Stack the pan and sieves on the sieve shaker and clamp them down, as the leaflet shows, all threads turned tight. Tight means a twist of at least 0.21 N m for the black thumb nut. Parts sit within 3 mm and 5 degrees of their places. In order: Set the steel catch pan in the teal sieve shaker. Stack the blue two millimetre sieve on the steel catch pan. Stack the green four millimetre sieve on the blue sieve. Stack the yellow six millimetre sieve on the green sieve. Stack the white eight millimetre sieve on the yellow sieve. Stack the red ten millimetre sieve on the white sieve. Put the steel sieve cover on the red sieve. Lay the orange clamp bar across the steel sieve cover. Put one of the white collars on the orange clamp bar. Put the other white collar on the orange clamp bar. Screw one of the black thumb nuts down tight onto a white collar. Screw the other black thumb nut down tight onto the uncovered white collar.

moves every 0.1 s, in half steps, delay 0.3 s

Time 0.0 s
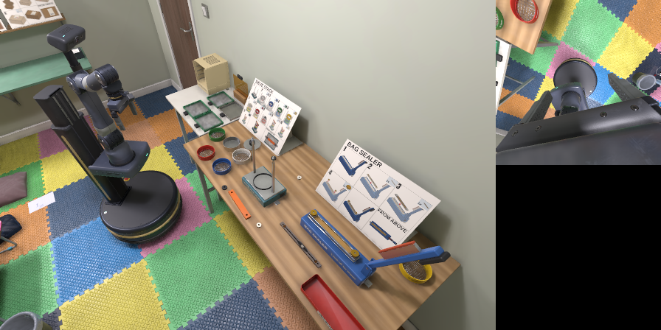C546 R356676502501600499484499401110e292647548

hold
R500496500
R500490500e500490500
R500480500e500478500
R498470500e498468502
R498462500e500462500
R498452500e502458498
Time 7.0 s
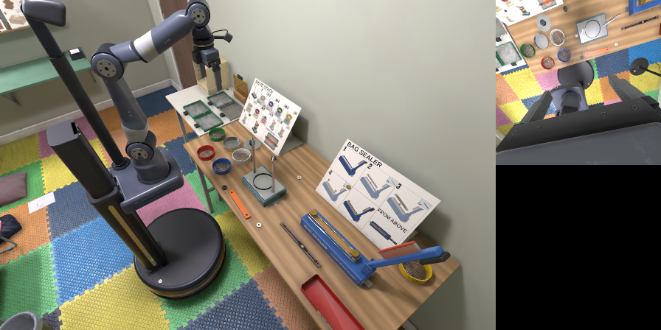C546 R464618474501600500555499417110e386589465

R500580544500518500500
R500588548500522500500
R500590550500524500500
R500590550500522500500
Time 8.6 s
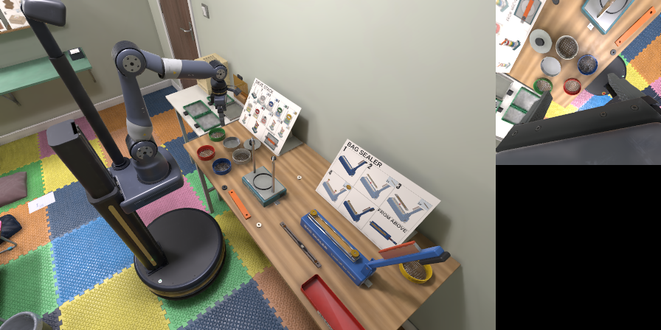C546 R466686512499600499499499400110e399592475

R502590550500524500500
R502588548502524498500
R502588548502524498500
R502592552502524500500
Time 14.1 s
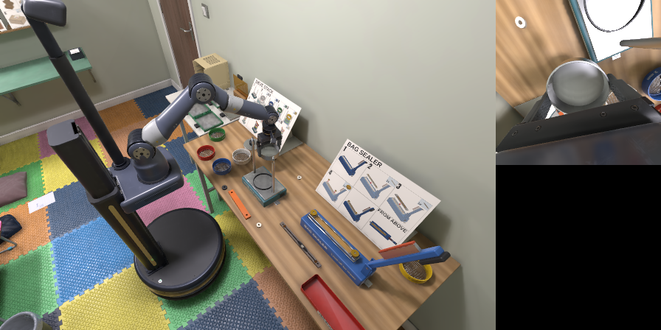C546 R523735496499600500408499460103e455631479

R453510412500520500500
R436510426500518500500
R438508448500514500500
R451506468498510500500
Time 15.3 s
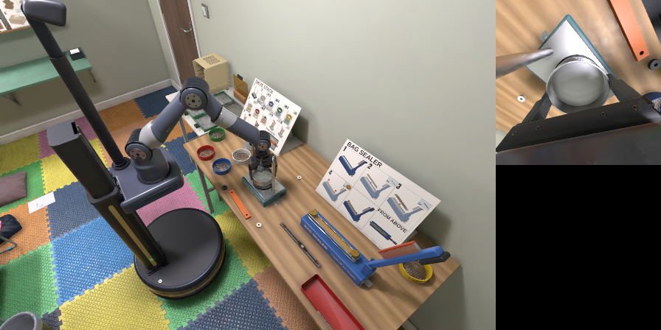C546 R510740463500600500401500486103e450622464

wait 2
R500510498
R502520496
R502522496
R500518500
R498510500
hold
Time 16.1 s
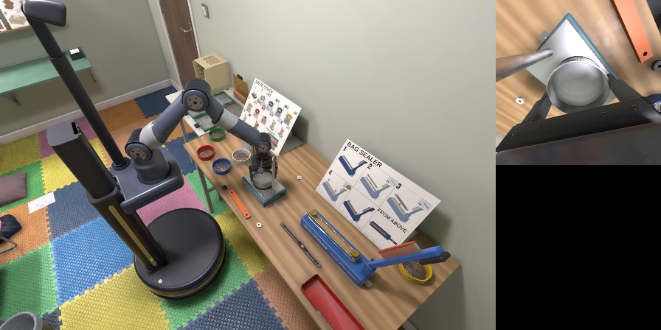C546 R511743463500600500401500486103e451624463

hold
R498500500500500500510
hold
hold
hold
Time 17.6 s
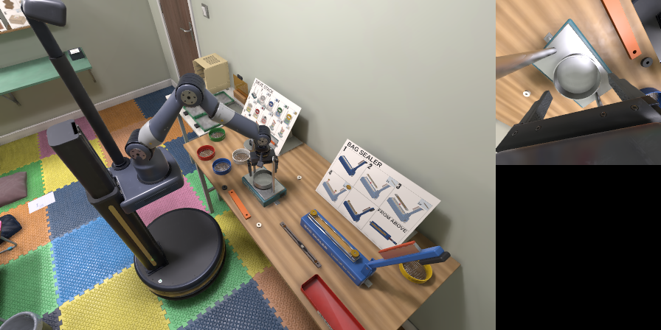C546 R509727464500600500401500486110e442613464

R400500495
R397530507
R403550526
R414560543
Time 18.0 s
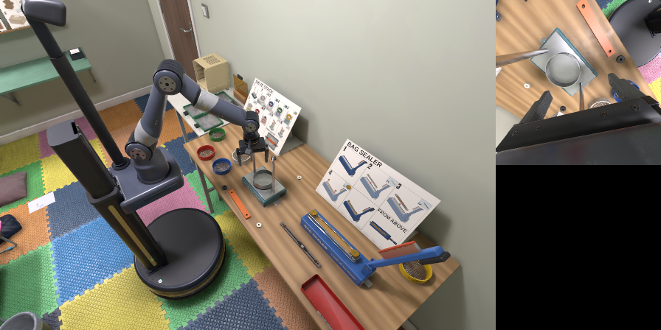C546 R496715463501600500401501486110e430604464

R425564558
R432564566
R441560573500502500500
R447558578
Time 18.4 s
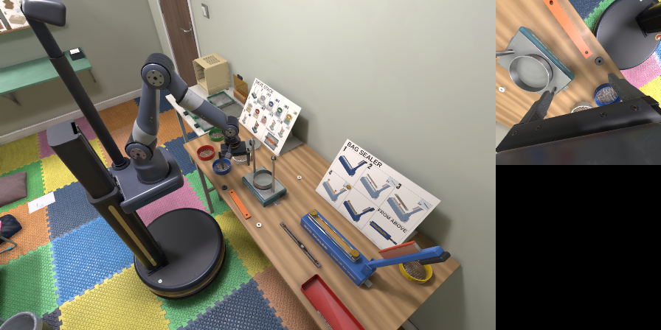C546 R476724468501600500401501486110e423600466

R451556580
R457550577
R466540563
R476530548
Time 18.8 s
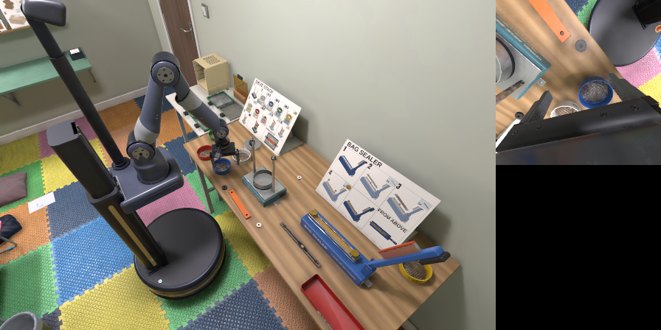C546 R463738484501600500401501487110e427603476

R485520533
R492510519
hold
R500500500
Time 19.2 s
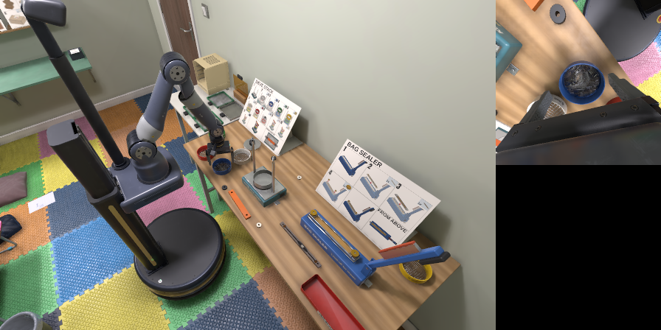C546 R455748499501600500401500487110e431609489

hold
hold
R498514500
R498528500
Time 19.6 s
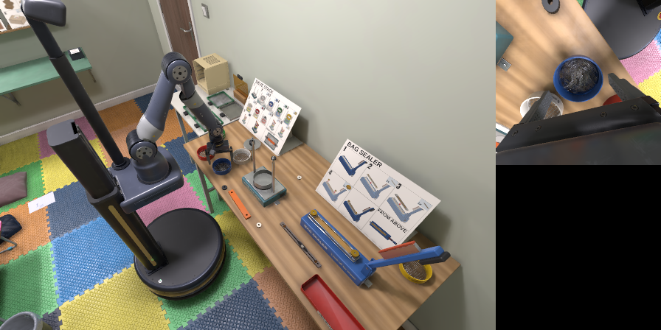C546 R455749501500600500401500487110e432610489

R500538500
R500540498
R500534498
R500522500
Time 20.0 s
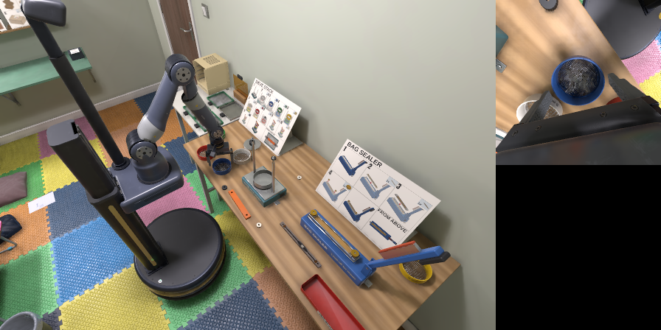C546 R454753501500600500401500487110e434612491

R500510500
hold
hold
R498498498500500500480
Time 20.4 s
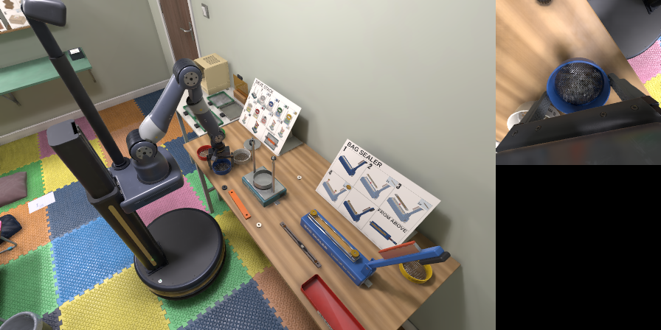C546 R455759501500600500401500487110e440618493

hold
hold
hold
hold
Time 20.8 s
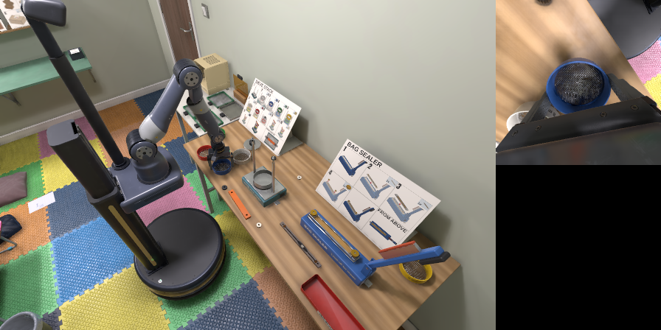C546 R455759501500600500401500487103e440618493

hold
R502478500
R508454501
R530436505
R556430507
R582436509
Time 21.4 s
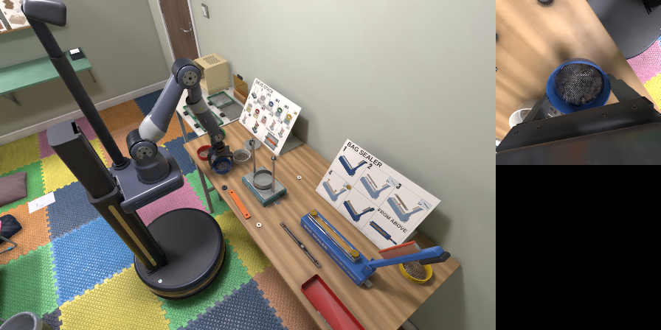C546 R455756501500600500401500487102e438617493

R596452508
R604464505
R606470501
R607474495
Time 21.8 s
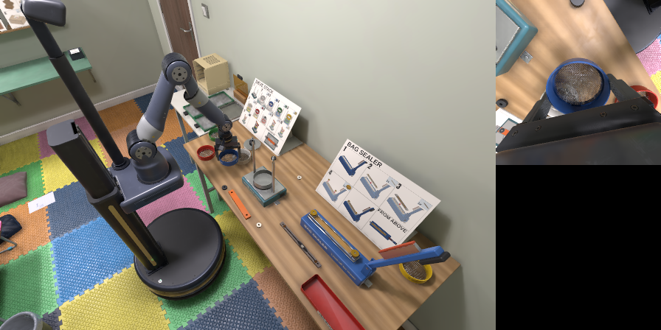C546 R469742503500600500401500487102e432609487

R609478489
R608480483500498498500
R608482477
R601484465
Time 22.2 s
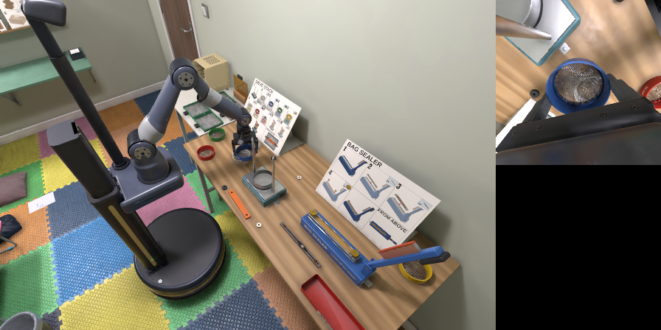C546 R495736502500600500401500487102e440615484

R596486454
R584488437500498500500
R565490421
R528494408
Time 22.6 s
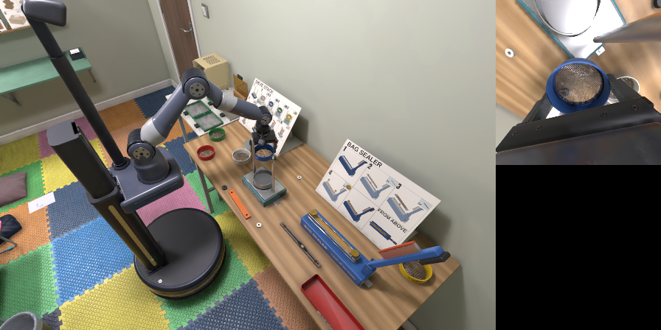C546 R518732495500600500401500486102e450625480

R490498405
R455502412
R438506428
R438508448
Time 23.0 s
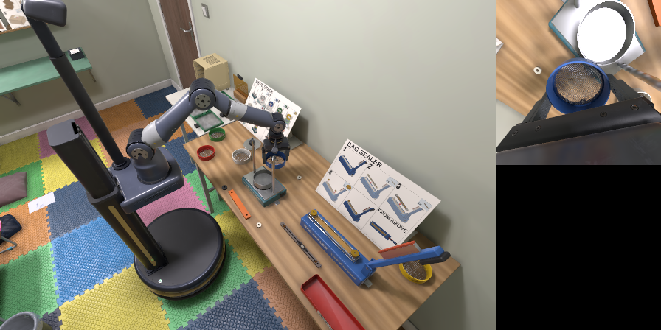C546 R526731479500600500401500485102e454629473

R451506468
R465504483
R481500490
R490500495
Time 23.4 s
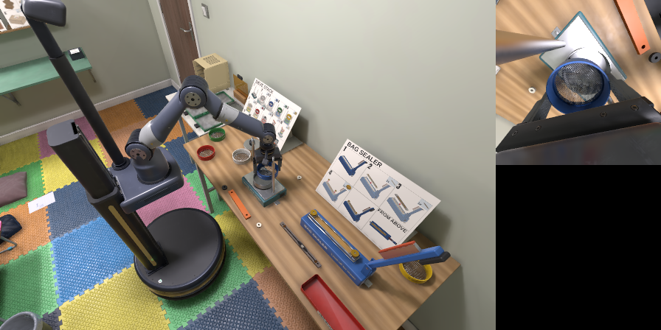C546 R513733464500600500401500485102e448620464

hold
R498498500
hold
R498500500
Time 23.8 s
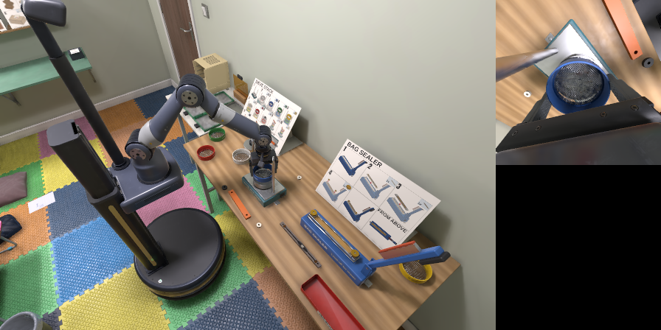C546 R511733463500600500401500486102e447619463

R498510500
R498522500
R498524498
R498518498
R498508500
hold
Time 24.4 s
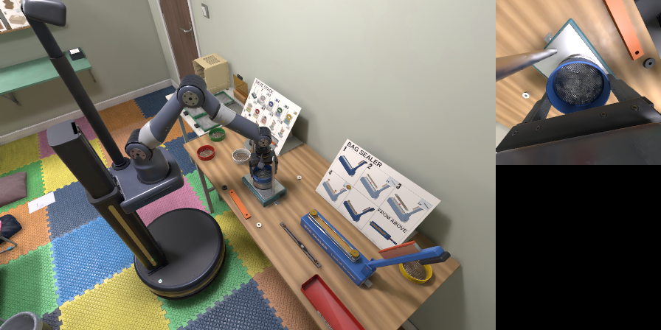C546 R511736463500600500401500486102e448620463

hold
hold
R500500500500500500510
hold
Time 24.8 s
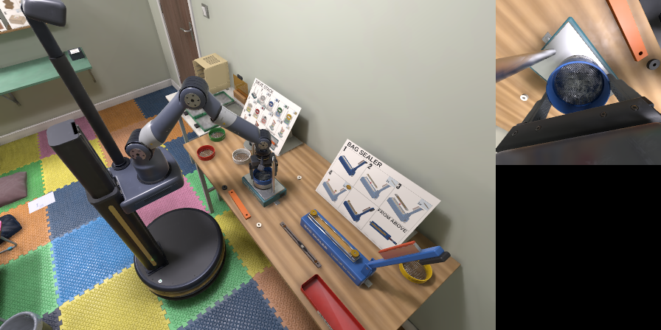C546 R511738463500600500401500486102e449622463

hold
hold
hold
hold
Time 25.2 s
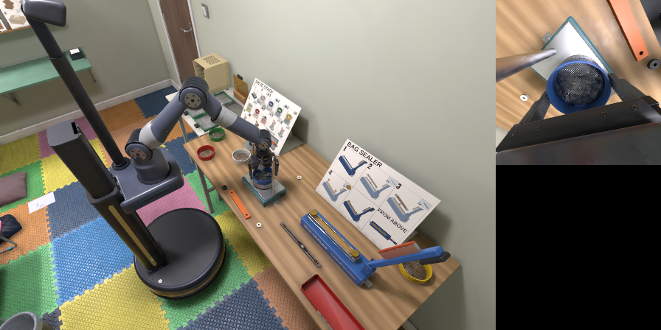C546 R511739463500600500401500486110e450622463

R498478500
R498454500
R496426502
R492408505
R483398513500498500500
R472402524
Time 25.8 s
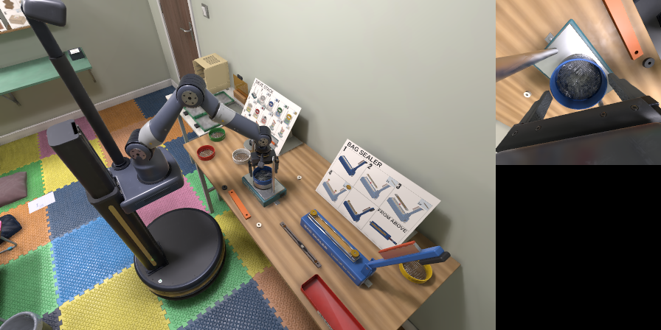C546 R511732463500600500401500486110e447619463

R460414541
R449432556
R440456571500498500500
R439484581
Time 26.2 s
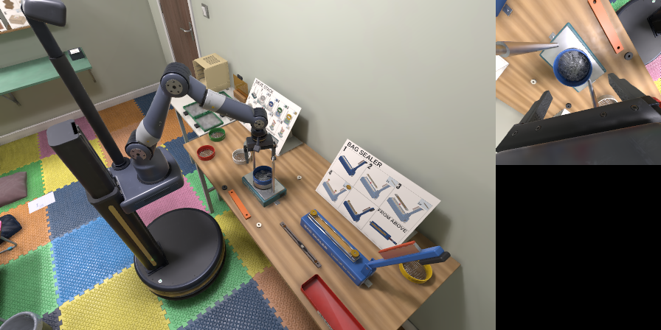C546 R506711467501600500401501485110e436609465

R440506585
R442522585
R444532588502498500500
R446538586
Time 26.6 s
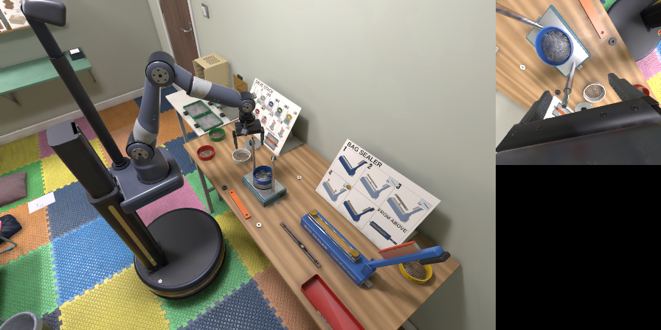C546 R492704485501600499401501484110e422600472

R448542586500498502500
R451544582
R451546582
R451546580502498500500
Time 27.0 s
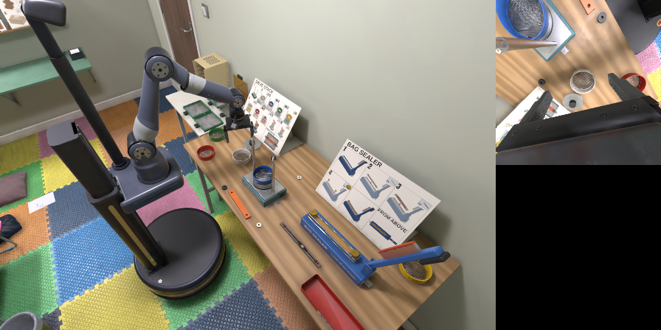C546 R481713504501600499402500483110e420600480

R451548584
R453546582
R453546580
R453546580502498500500
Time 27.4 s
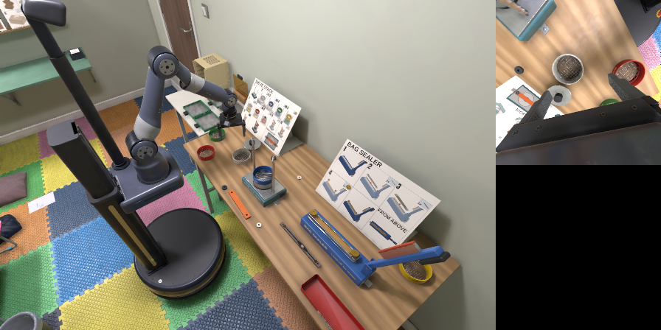C546 R470723523500600499402500482110e421604491

R453546582
R451544582500498498500
R451544580
R451544584
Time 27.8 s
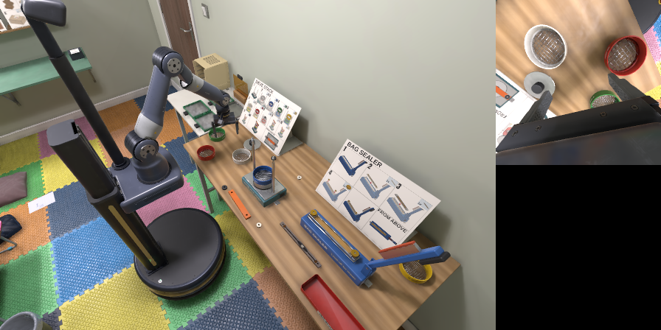C546 R460734541500600500402500481110e421610504

R455540578
R456536572502498500500
R463530559
R472522544
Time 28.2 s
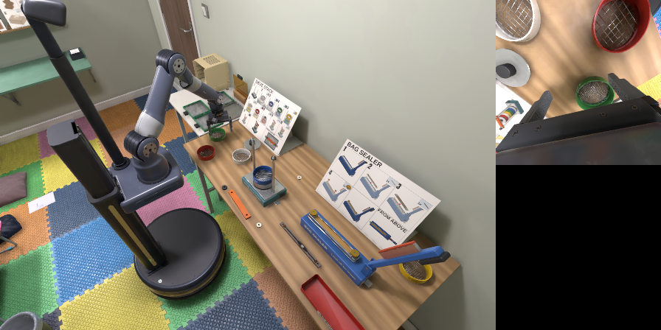C546 R449743559501600499402501480110e419618518

R484512527
R491506515
hold
R498500500
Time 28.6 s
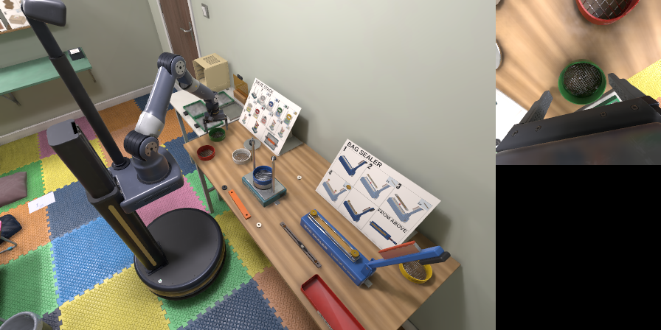C546 R443748570501600499402501479110e416623525

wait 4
R500498496
R503498494
hold
hold
